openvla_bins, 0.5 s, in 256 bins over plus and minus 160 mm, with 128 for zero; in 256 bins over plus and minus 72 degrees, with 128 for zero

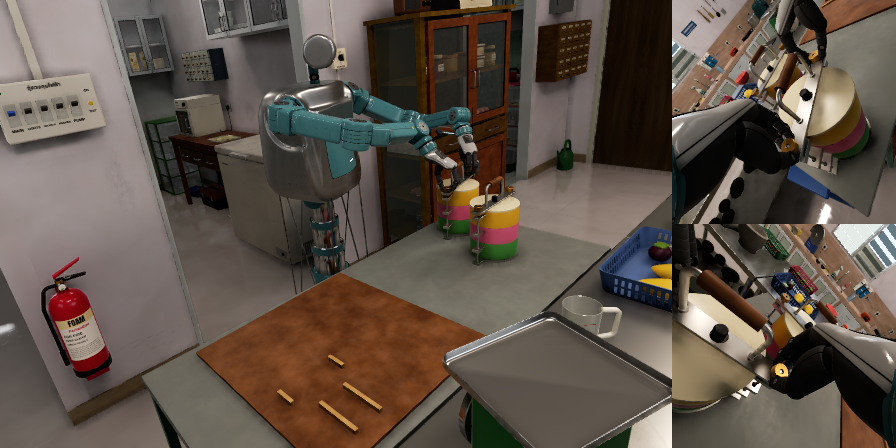R 391 -129 1543, 12 92 38, 75 17 -64, 16, tips 15 31 124, 24 61 125, 6 63 125. L 508 -204 1688, 12 92 38, -19 -36 92, 16, tips 15 -32 124, 25 -63 125, 6 -61 125. Base. Camera 714, -11 -92 -38

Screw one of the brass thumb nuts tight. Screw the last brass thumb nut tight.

127 124 126 127 116 123 60 123 112 133 130 137 130 128 137 130 126 124 126 127 116 124 60 131 143 132 130 118 131 128 121 129 128 128 128
